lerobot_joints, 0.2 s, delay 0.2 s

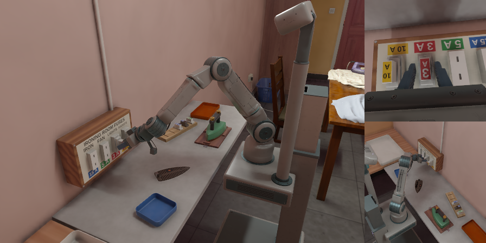R joints -34 31 17 100 91 -45 -66, 596 375 197, 82 -1 -57, 1 100 0, 38. Torso joints 465. Base. Camera -117 1206 816, 40 -81 -43, -90 -43 -2
{"j1.pos": -34.1, "j2.pos": 31.4, "j3.pos": 17.1, "j4.pos": 99.9, "j5.pos": 91.2, "j6.pos": -44.8, "j7.pos": -66.4, "grip.pos": 34, "t1.pos": 464.7, "forward.pos": 0.0, "left.pos": 0.0, "turn_left.pos": 0.0}

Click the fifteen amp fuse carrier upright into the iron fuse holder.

{"j1.pos": -35.7, "j2.pos": 29.0, "j3.pos": 17.8, "j4.pos": 104.3, "j5.pos": 91.0, "j6.pos": -46.5, "j7.pos": -63.2, "grip.pos": 34, "t1.pos": 464.7, "forward.pos": 0.0, "left.pos": 0.0, "turn_left.pos": 0.0}
